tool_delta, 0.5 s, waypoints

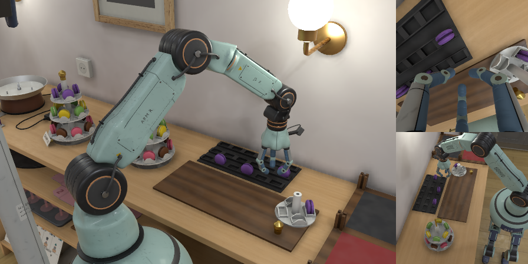R 231 722 1075, 0 100 0, -11 0 -99, 31, tips 0 -24 147, 20 12 146, -20 12 146. Base. Camera 1656, -1 48 88, 100 1 0

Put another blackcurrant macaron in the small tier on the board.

R419430510501500540499t500500500i500500500m500500500
